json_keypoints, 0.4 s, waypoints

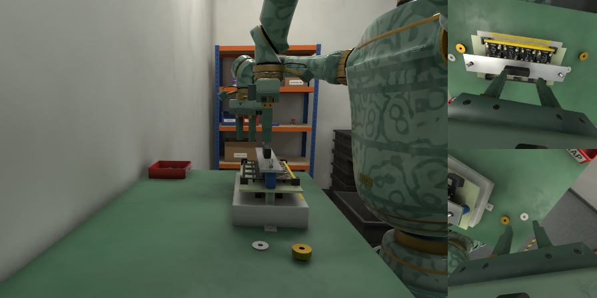R 429 -244 132, -1 0 -100, 66 -75 0, 42. L 400 14 172, 0 0 -100, 17 99 0, 62. Base. Camera 498 654 249, 0 -99 -17, -100 0 0
{"right": {"points": [429.4, -243.5, 252.1, 408.5, -220.5, 132.1, 449.1, -267.2, 132.0]}, "left": {"points": [399.9, 13.6, 291.7, 406.9, 53.9, 171.8, 393.0, -26.5, 171.7]}, "base": [0.0, 0.0, 0.000]}

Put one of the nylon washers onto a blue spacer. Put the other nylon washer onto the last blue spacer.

{"right": {"points": [417.8, -254.9, 242.5, 396.9, -231.9, 122.5, 437.5, -278.6, 122.5]}, "left": {"points": [417.0, 107.4, 294.6, 441.5, 127.8, 174.8, 393.2, 88.4, 174.5]}, "base": [0.2, -0.1, -0.001]}
